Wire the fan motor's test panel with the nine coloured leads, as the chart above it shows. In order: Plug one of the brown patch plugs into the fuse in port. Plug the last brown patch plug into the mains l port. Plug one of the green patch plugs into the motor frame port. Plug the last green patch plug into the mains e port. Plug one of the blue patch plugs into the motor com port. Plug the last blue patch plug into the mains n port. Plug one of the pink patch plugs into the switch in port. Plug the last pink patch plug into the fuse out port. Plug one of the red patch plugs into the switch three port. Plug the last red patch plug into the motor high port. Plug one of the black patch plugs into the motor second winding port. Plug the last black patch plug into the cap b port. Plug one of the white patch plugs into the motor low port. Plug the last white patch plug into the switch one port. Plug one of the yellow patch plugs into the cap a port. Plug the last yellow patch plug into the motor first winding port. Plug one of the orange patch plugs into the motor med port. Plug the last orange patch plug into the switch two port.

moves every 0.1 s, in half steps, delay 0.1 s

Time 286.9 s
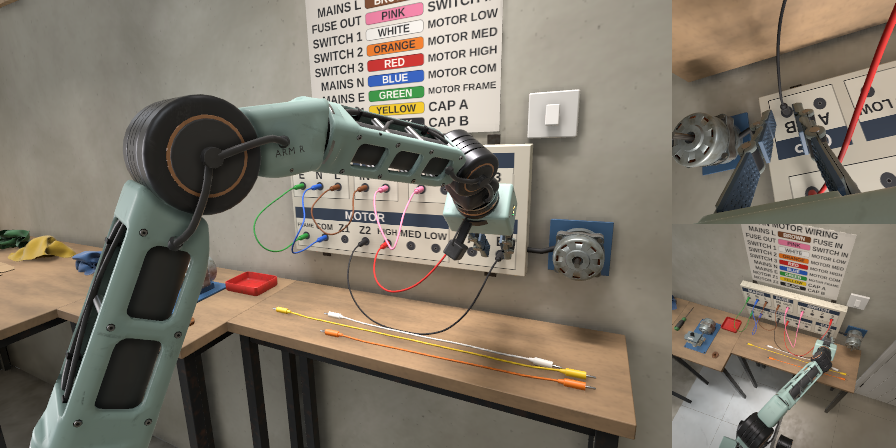C513 R567560432540564565415500552026e467502337

R459528412500520500500
R466530415500528500500
R475522424500534500500
R483518444498536502500
R491514460498534502500
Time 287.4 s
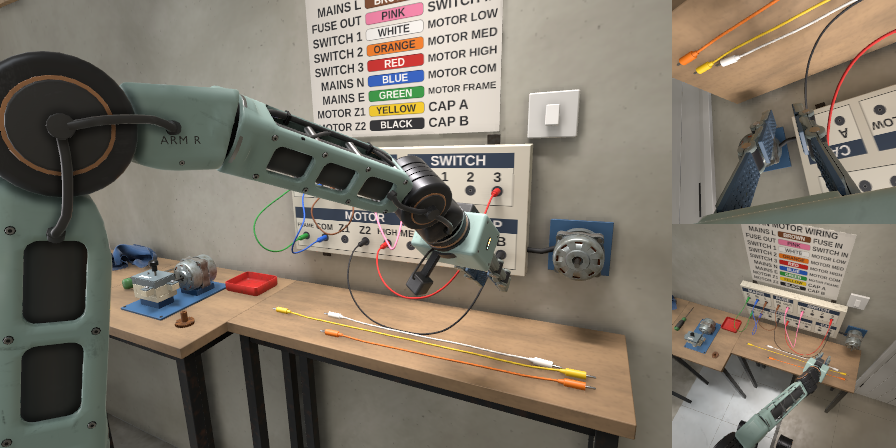C513 R558567411557564551433500575026e450497327

R496512475500532500500
R499512484500530500500
R504512490500530502500
R507516493500534502500
R513516496500536500500
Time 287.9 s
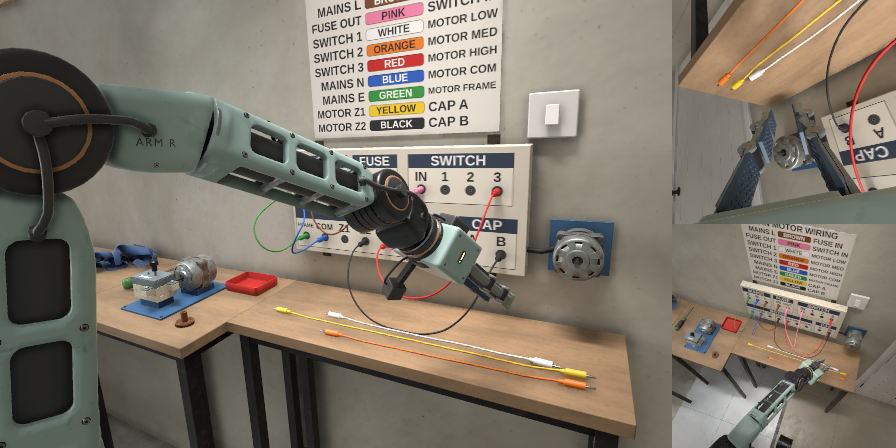C513 R558570407568564534455500589026e448497328

R518518499500538500500
R526522501500540500500
R534524504500540500500
R542528503500538500500
R552534505500536500500
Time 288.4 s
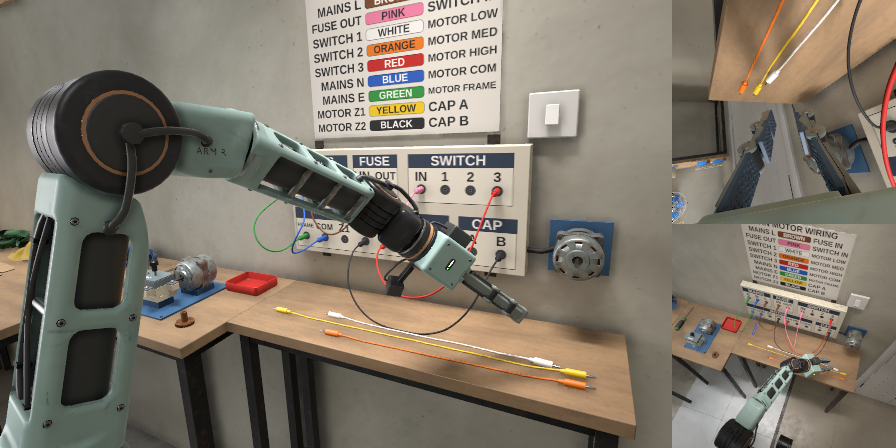C513 R567577407576565505493500600026e457501341

R556536506500534500500e558534565
R548530506500528500500
R536520502500518498500
R518512503500508498500
hold
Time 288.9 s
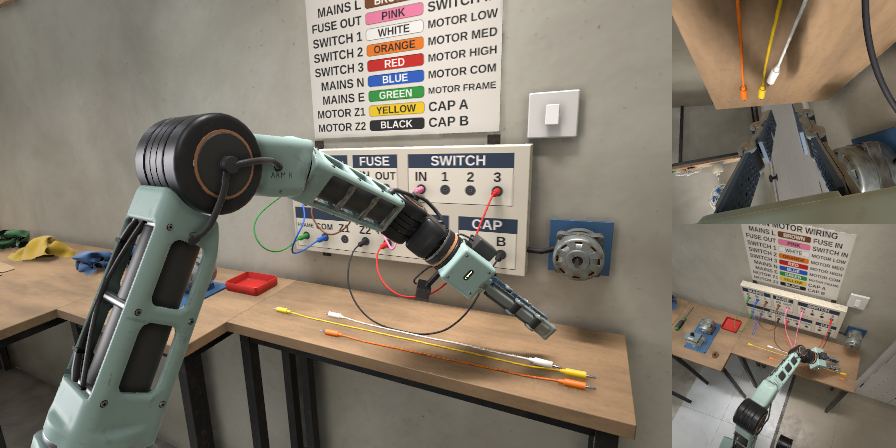C513 R577583409576564491511501599026e468508354

hold
hold
R500504500502500500503
R500524498
R500546498
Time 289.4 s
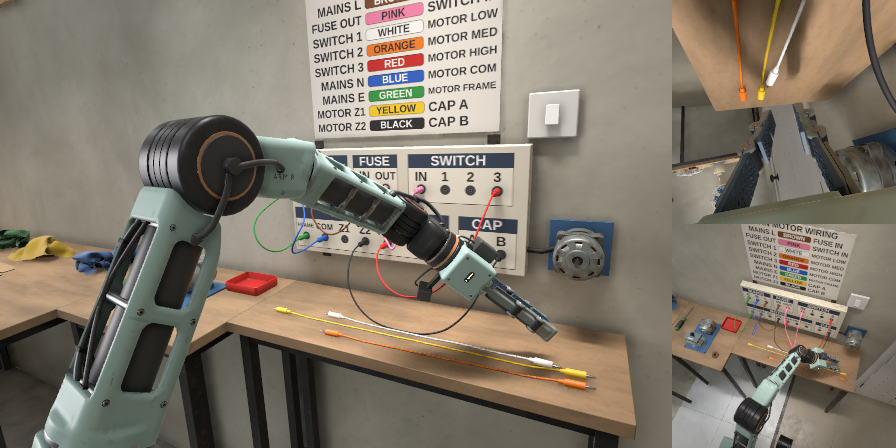C513 R577585408576564492511500599029e468508354

R500550500
R498540500
R498534500
R500528500
R500518500
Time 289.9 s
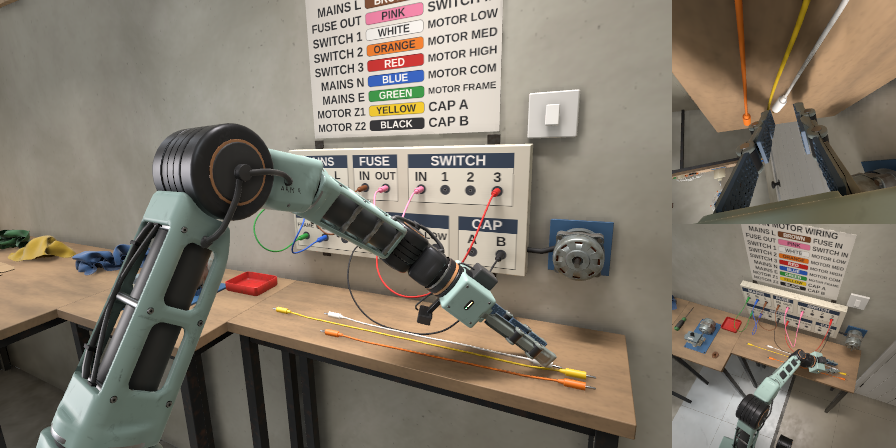C513 R577596408576564492511500599029e470510358

hold
hold
hold
hold
R500502500500500502470
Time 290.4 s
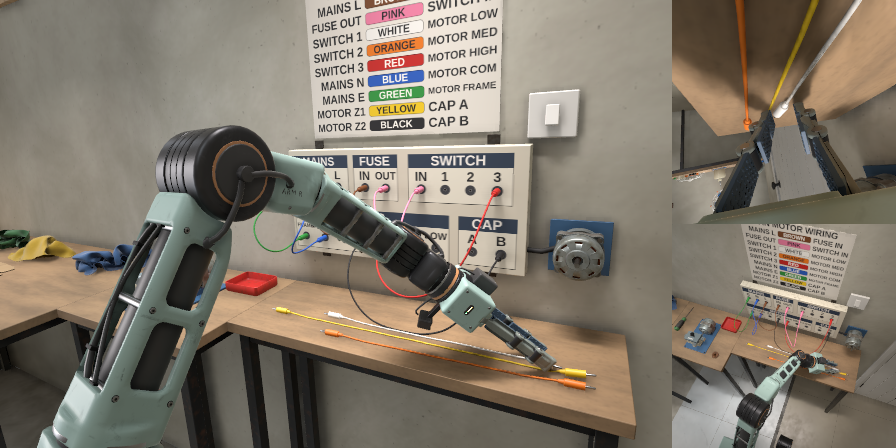C513 R577596408576564491511500599029e470511358

hold
R500502502500500500500
hold
R500502500
hold
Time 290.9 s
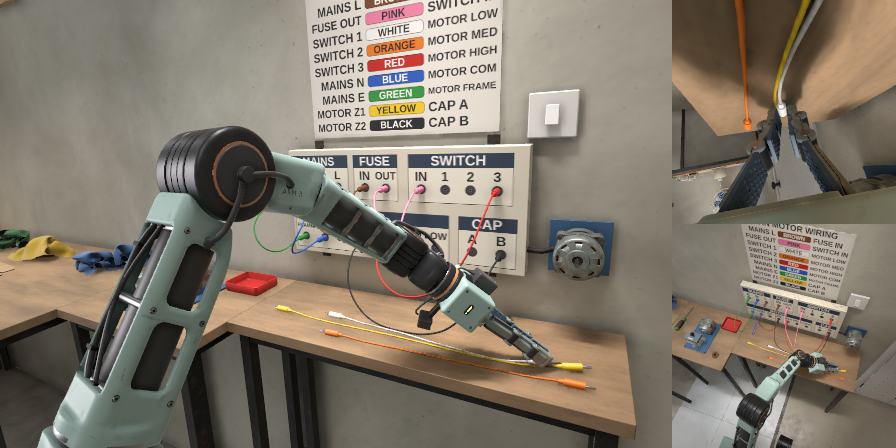C513 R577596408576564491511500599010e470511358

hold
hold
R500486500
R500470500
R500460500
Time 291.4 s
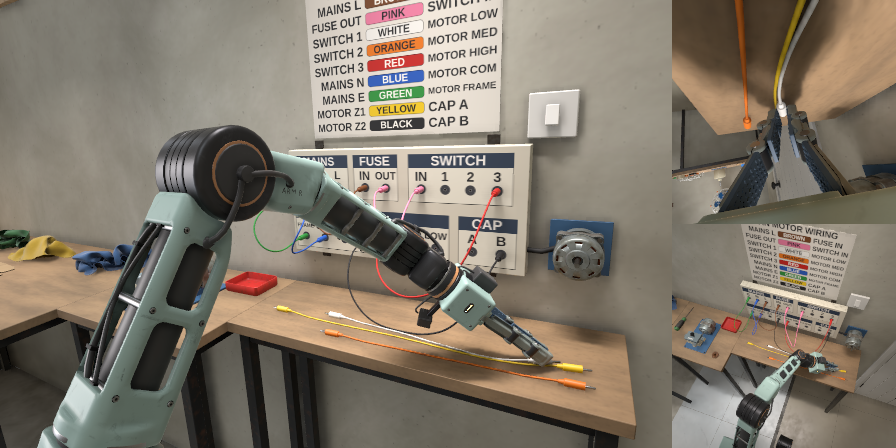C513 R576592408576564491511500599010e469510357

R500468498
R502482500
R500494500
hold
hold
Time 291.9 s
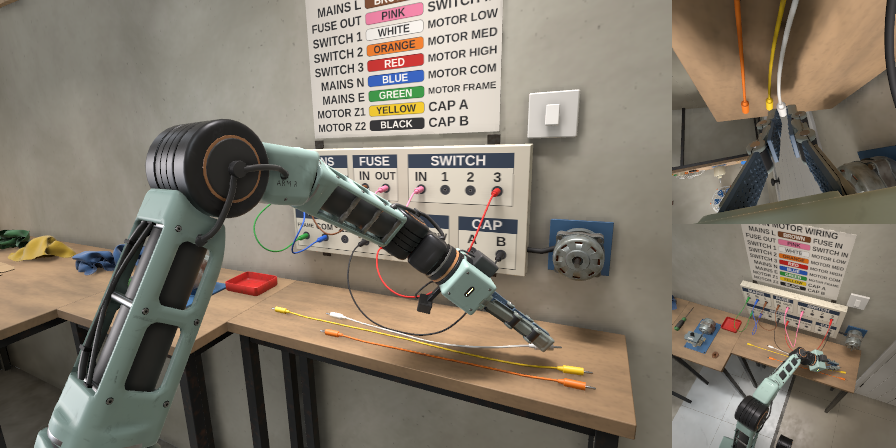C513 R577589408576564491511500599010e469509355

hold
R494492499500492502500
R488484498500484502500
R485480495501480504500
R484482497501478506500
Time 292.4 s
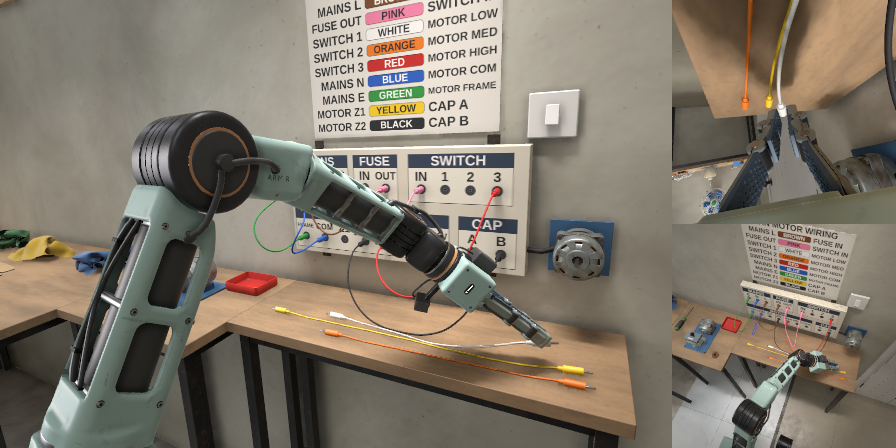C513 R574586408576566499502500600010e466506350

R482478497499474506500
R478474498499468506500
R474472499499464506500
R470472499499464506500
R465472500499464506500
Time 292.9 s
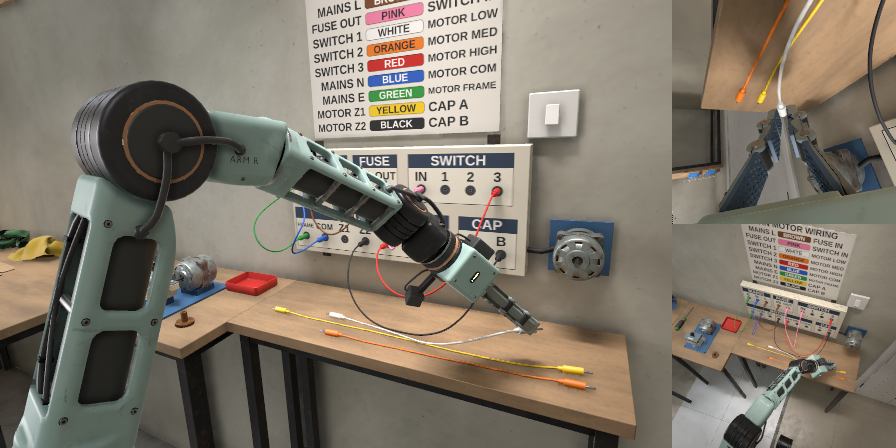C513 R568580407569569520472500596010e460500337

R460470499497462506500
R448466495497462506500
R436464495497462504500
R423464499497462506500
R416470505495462507500
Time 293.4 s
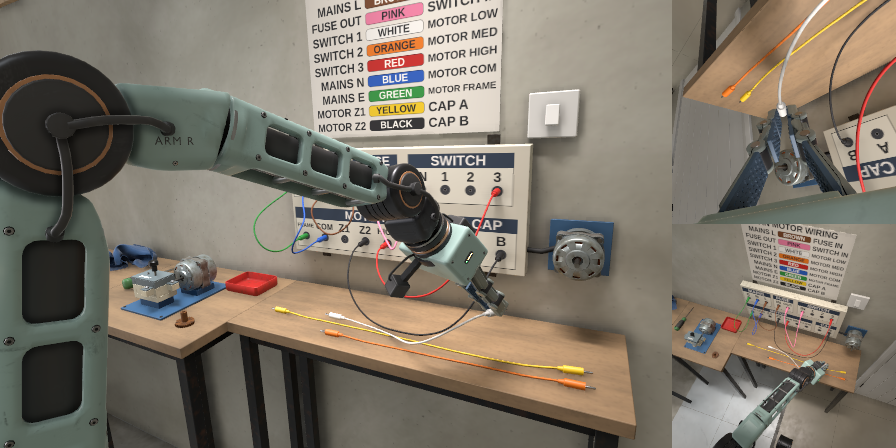C513 R553571407556573540441500581010e448497326

R414478515493462507500
R418486528493464507500
R424490550497464504500
R429492571504466499500
R449494582516474491500
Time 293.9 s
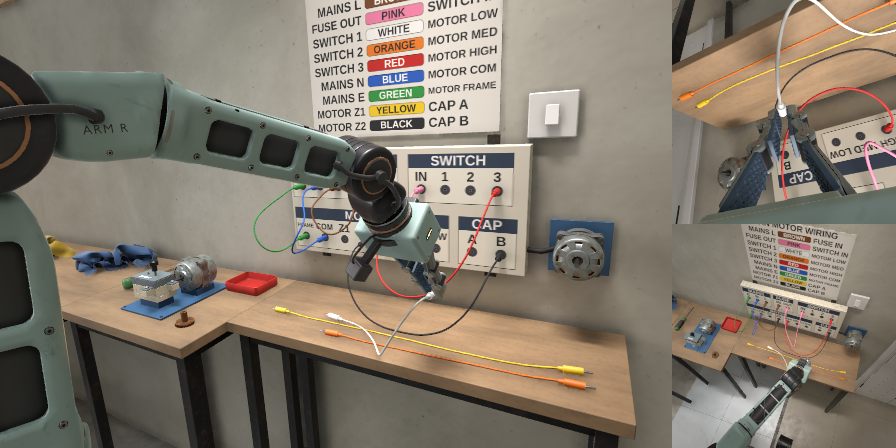C513 R531566417538575554418500558010e440496323

R472494590523482486500
R508492591518492489500
R536494596509498495500
R552496598504500499500
R551496590
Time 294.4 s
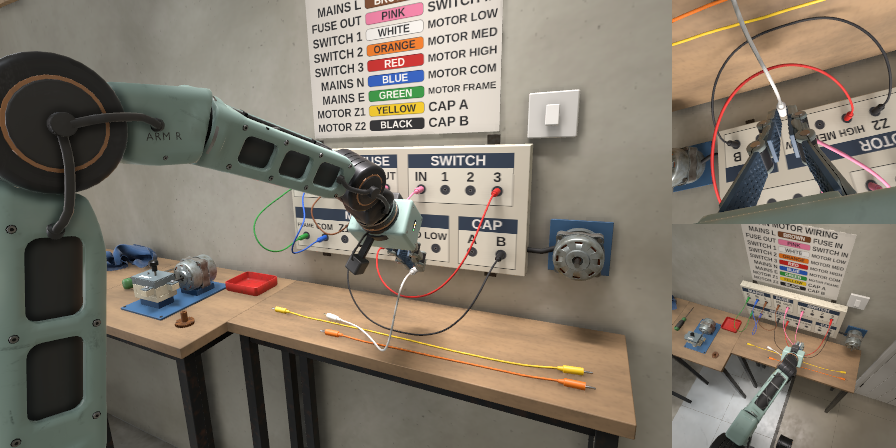C513 R535564442538565565414500551010e453498332

R540496570
R528498550
R516498527
hold
hold
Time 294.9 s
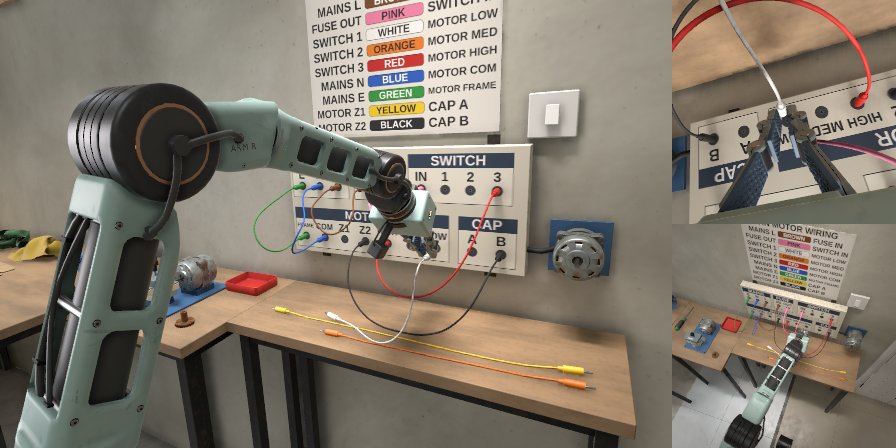C513 R541564454539564566414500551010e462501340

hold
hold
R502498502500496500500
R503494507500492500500
R507492507500490500500
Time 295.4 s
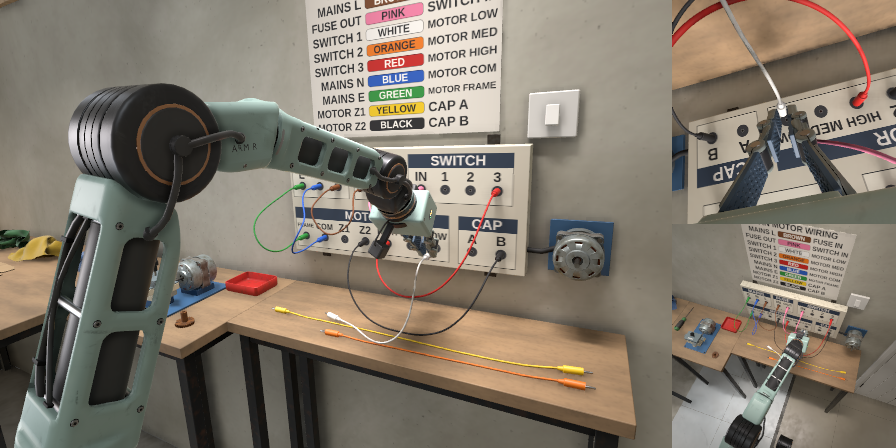C513 R542563454537564567413500549010e463502340

R505492509502490500500
R506498511
R508502514500498500500
R507504516
R510500514
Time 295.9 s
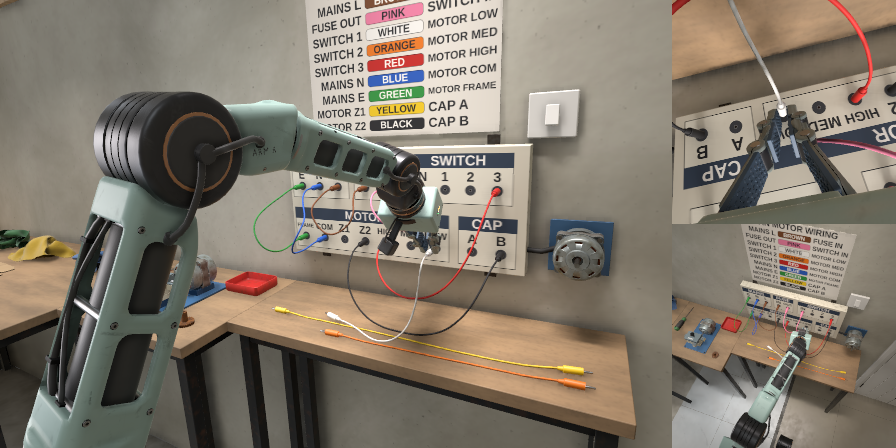C513 R543563458534564569410500544010e467503342

R506500509
hold
hold
R508500514502500498500
R512500524505500497500
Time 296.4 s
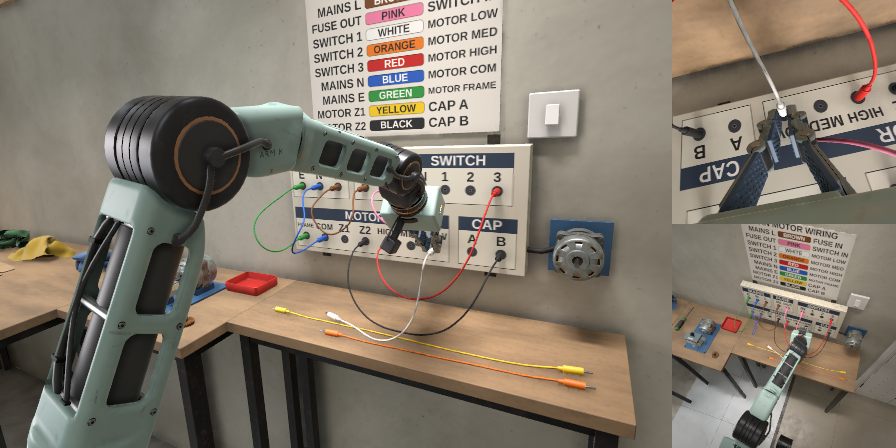C513 R545563459534564569410500544010e468504343

R513500529
R513500529505500497500
R514500527
R512500522
R506500513502498498500
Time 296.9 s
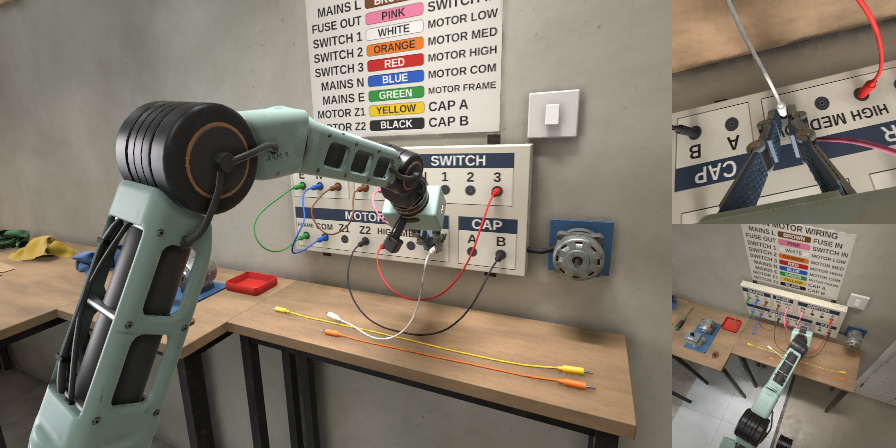C513 R546563461535564569411500545010e469505345

R501500504500498500500
R499500504
R499500504
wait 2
R500500502
R500500502500500500510
R500500502500500500506
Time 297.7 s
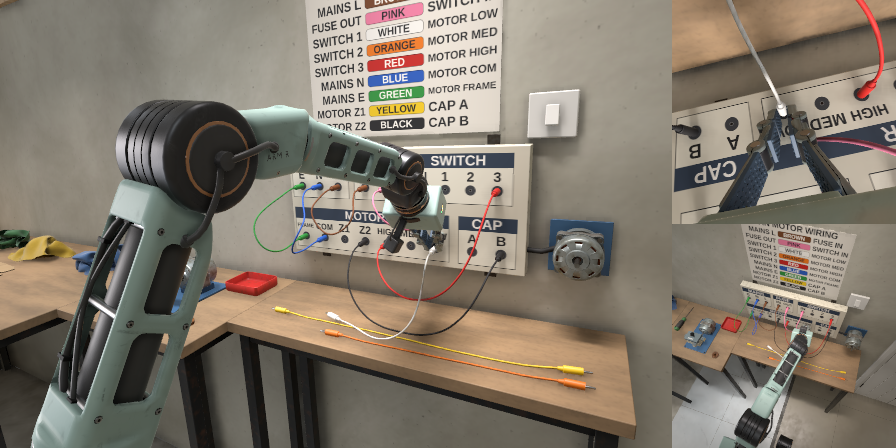C513 R545563461534564569410500545011e469505344

hold
hold
R500502498
R492510486500504500500
R484520473500508500500
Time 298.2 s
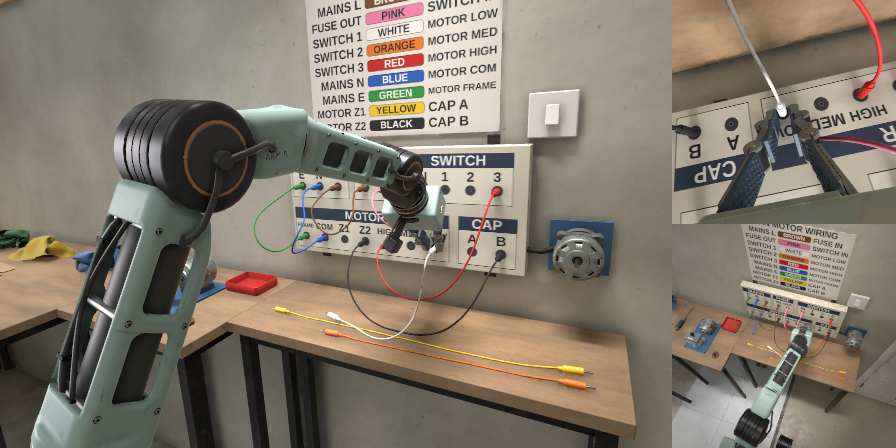C513 R544564459536564568411500546017e467504343

R479520470500508500500
R482518473500508500500
R491510484
R497504493
hold
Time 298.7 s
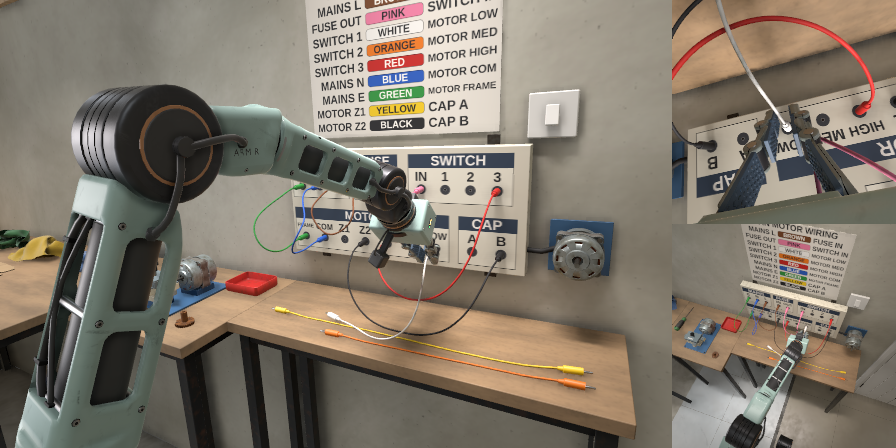C513 R541567454539564567413500550017e462502340

hold
R500500502500500502492
hold
R500500500
hold
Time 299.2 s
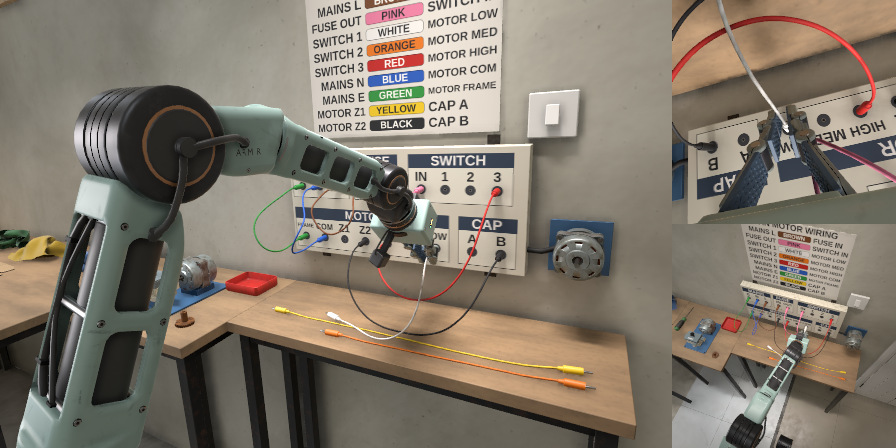C513 R541567454538564567413500550007e463502340

R500500500
R505500509500500498500
R509500518
R513502521502500498500
R514500525
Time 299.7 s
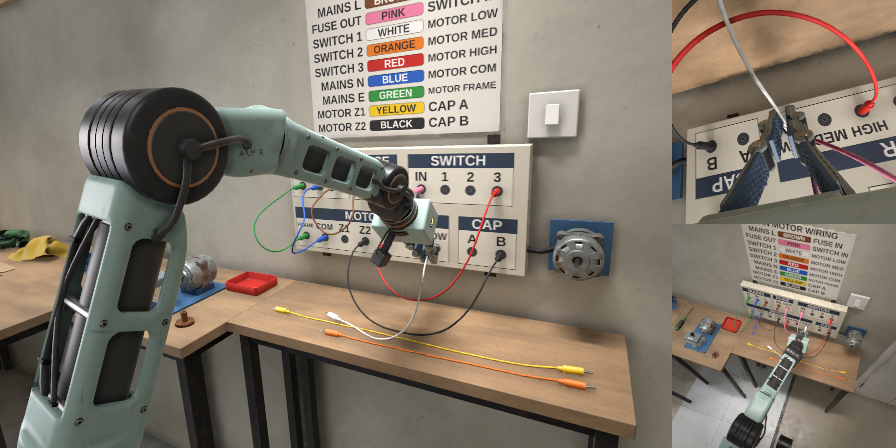C513 R542567455539564566413500550007e464502341

R514500527
hold
hold
R506502513
R500500502504500499513
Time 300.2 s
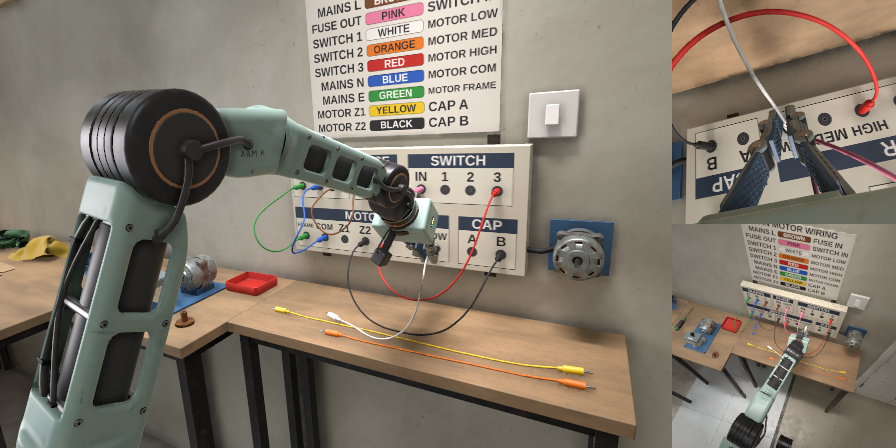C513 R542567455539564567413500550008e463502341

R498500500
hold
hold
R498498498
R491488484
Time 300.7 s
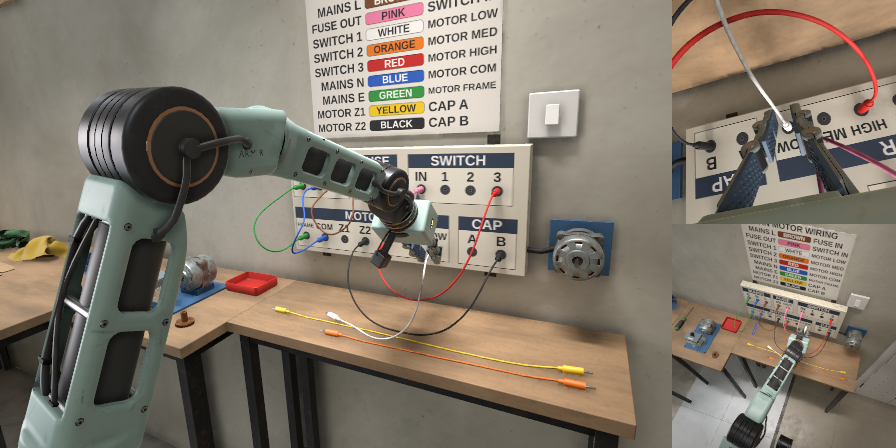C513 R542567455539563567413500550021e463502340

R484476473
R487480479
hold
R500504500498500500510e493500507
R489496480e477494492
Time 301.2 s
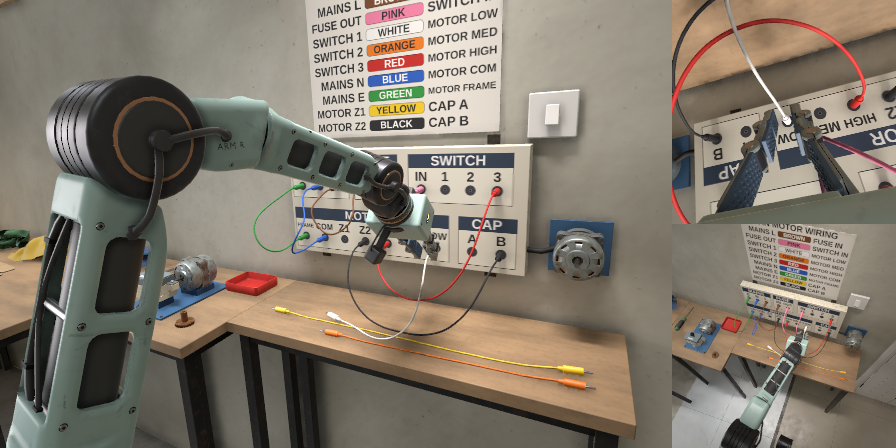C513 R539564451539563567413500550026e459500338

R468488450
R457490421
R452502416
R451516422500498500500
R447526432498494502500
